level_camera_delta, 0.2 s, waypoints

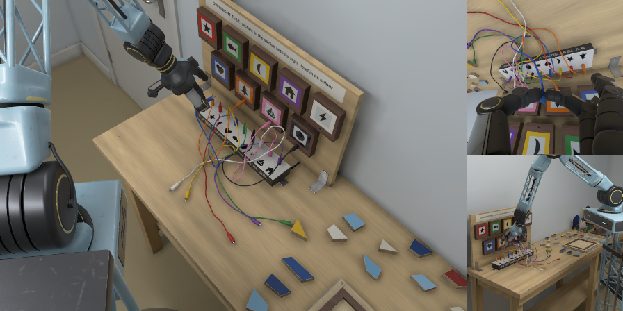R -90 951 923, 49 86 9, -31 8 95, 3, tips 0 -18 159, 30 95 176, 0 9 161, -30 94 176. Base. Camera 1156, 0 80 60, 100 0 0

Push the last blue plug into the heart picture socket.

R497505564495479492497t500521486i500500500m500469476r500501500 B500500500
